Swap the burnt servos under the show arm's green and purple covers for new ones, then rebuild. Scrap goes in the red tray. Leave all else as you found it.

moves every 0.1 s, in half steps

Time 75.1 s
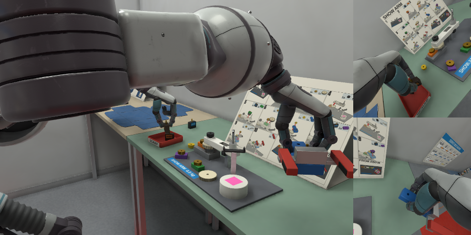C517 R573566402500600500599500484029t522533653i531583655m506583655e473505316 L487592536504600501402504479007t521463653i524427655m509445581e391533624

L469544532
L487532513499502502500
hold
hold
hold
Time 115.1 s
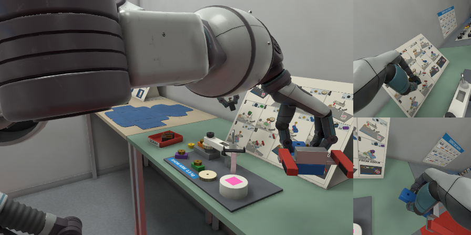C517 R573566402500600500599499484029t522533653i530583654m506583654e473505316 L551565514533593485406534505005t522460653i524425655m509444579e430467586

hold
L500500500
L496506491499494506500e508502495
L493514477497486512500e520504486
L490530452495474523500e544508470
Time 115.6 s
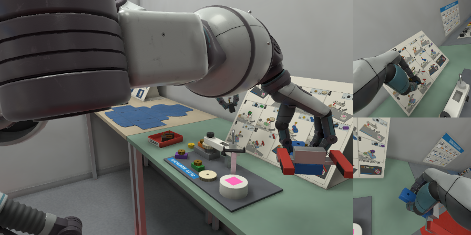C517 R573566402500600499599499484029t523533653i529583654m505583654e473505316 L550567511529595486404529499005t522460653i524425655m509444579e432467585

L486544431495464532500e565518458
L480556413492454540500e585536449
L476564408492448544500e597562449
L475562410492450544500e596580453
L478554421492456540500e588590460
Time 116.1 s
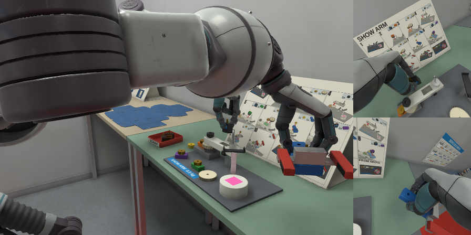C517 R573566402500600499599499484029t523533653i529583654m505583654e473505316 L545580491503599485407497463005t522460653i524425655m509444579e452478574

L483540443494466529500e563566466
L490526463497478520500
L496510484499490509500
Rt503538485m501486494
hold
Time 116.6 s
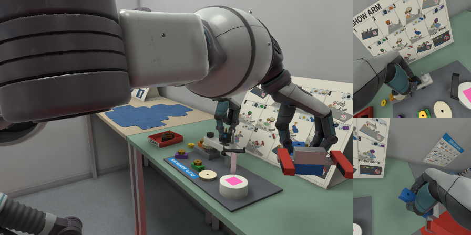C517 R573566402500600500599499484029t523533653i529583654m505583654e473505316 L542586482491598482417482448005t523460653i524425655m509444579e462487568

hold
Lt501489497i501509498
hold
Lt501488497i501511497
L500504500500502500500t501486496i501514496
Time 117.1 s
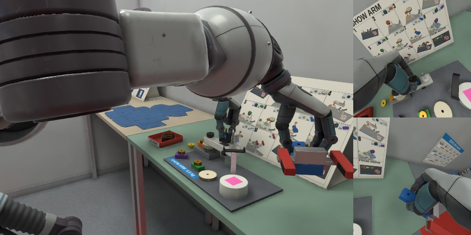C517 R573566402500600500599500484029t522533653i529583654m506583654e473505316 L542586483491598482417482448005t522459653i524424655m509444579e462487568

L499508502500506500500i502514495
L499510502498506499500t502485495i503515495
L499508502
L500504504
L502502508
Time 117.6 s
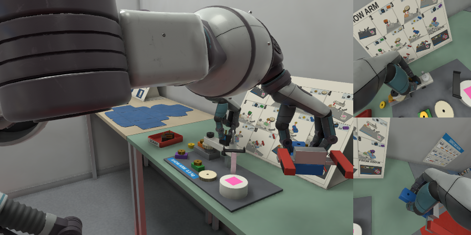C517 R573566402500600500599500484029t522533653i529583654m506583654e473505316 L542588483491598482415482450004t522459653i525424655m509444579e462489569

L502500508503500499500
Rt502538486 L500500504507500497500
L497500498512500491500
L494504491519500488500e514502481
L493506489523500486500e521508473
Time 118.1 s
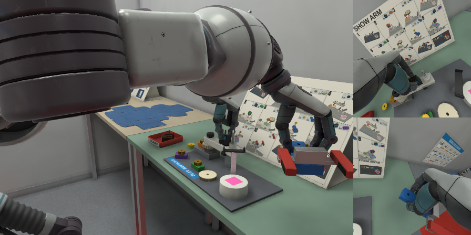C517 R573566402500600500599499484029t522533653i529583654m506583654e473505316 L541588483496600491414492449004t522459653i525424655m509444579e463488567

L493508489523498486500e523504467
L493508489519500488500e517492464
L495512492e513498475
L499512495504500498500
L499512497
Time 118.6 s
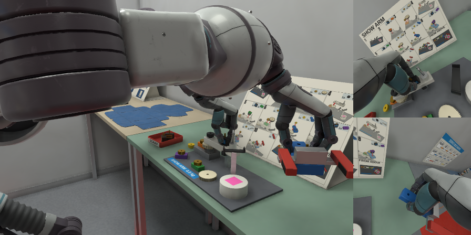C517 R573566402500600500599499484029t522533653i529583654m506583654e473505316 L541591482503600502414504449004t522459653i525424655m509444579e467488561

L498512499
L500510500
L500506500
hold
L498502499
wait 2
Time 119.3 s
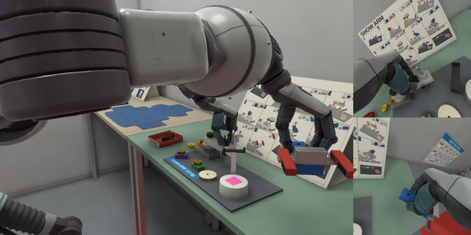C517 R573566402500600500599499484029t522533653i529583654m506583654e473505316 L541592482503600502414504449004t522459653i525424655m509444579e467490561

Lt501488497i501513496
L500504500t501495499i501506499
Lt500501500i501500500
Li501500500
Lt500501500i500500499
L500502500t500501500i499499500
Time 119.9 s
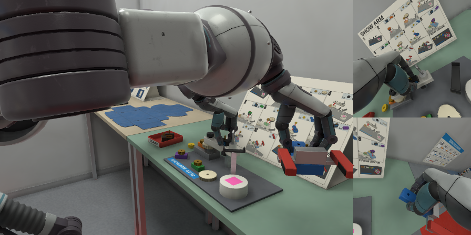C517 R573566402500600500599499484029t522533653i529583654m506583654e473505316 L541592482503600502414504449006t522460653i525422655m509444579e467490561

L498498499t500503500i499498500
L500490500t500508500i499494500m500501503
L500476500t500509500i499493499m500501507
L499462502t500502501i500499500m500500507e488476500
L493450500t500502500i499499500m500500508e485480509
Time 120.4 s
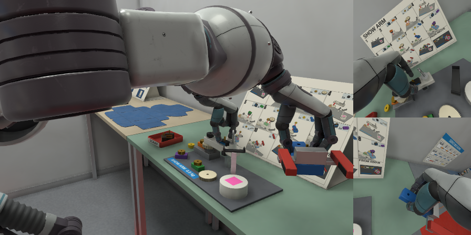C517 R573566402500600500599500484029t522533653i529583654m506583654e473505316 L541587482503600502414504449016t522467653i523416655m509445586e466488561

L482444498t500504500i499496500m500500507e485498524
L454456498t500505500m500500503e482502533
L426478499m500500502e480494530
L409508499499502502500m500500502e482494522
L409532496e492502514
